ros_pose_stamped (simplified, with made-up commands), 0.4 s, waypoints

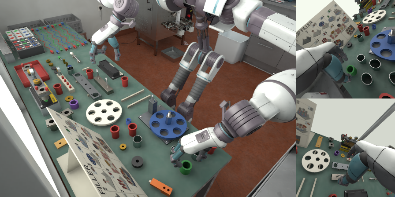R 659 -1 226, 0 0 -100, 94 -34 0, 61, tips 21 3 153, 21 113 154, 9 55 92. L 651 559 82, 0 0 -100, -87 49 0, 56, tips 21 -20 153, 34 -96 155, 9 -96 154. Base. Camera 1019 753 710, -48 -57 -67, -78 62 3
right_pose: {position: {x: 0.6594, y: -0.0005, z: 0.2258}, orientation: {x: 0.818, y: 0.575, z: -0.001, w: 0.002}}
right_gripper: {position: 0.0607}
right_thumb: {thumb_x: 0.0215, thumb_y: 0.0029, thumb_z: 0.1532}
right_index: {index_x: 0.0214, index_y: 0.1132, index_z: 0.1545}
right_middle: {middle_x: 0.0087, middle_y: 0.0547, middle_z: 0.0924}
left_pose: {position: {x: 0.6510, y: 0.5591, z: 0.0820}, orientation: {x: -0.505, y: 0.863, z: 0.002, w: 0.001}}
left_gripper: {position: 0.0560}
left_thumb: {thumb_x: 0.0213, thumb_y: -0.0197, thumb_z: 0.1532}
left_index: {index_x: 0.0337, index_y: -0.0961, index_z: 0.1546}
left_middle: {middle_x: 0.0090, middle_y: -0.0963, middle_z: 0.1542}
base: {forward: 0.0000, left: 0.0000, turn_left: 0.000}

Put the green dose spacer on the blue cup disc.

right_pose: {position: {x: 0.6594, y: -0.0007, z: 0.2254}, orientation: {x: 0.818, y: 0.575, z: -0.002, w: 0.002}}
right_gripper: {position: 0.0604}
right_thumb: {thumb_x: 0.0216, thumb_y: 0.0028, thumb_z: 0.1532}
right_index: {index_x: 0.0214, index_y: 0.1135, index_z: 0.1545}
right_middle: {middle_x: 0.0087, middle_y: 0.0543, middle_z: 0.0918}
left_pose: {position: {x: 0.6538, y: 0.5565, z: 0.0368}, orientation: {x: -0.505, y: 0.863, z: 0.002, w: 0.001}}
left_gripper: {position: 0.0563}
left_thumb: {thumb_x: 0.0215, thumb_y: -0.0193, thumb_z: 0.1532}
left_index: {index_x: 0.0336, index_y: -0.0962, index_z: 0.1546}
base: {forward: 0.0000, left: -0.0001, turn_left: 0.000}
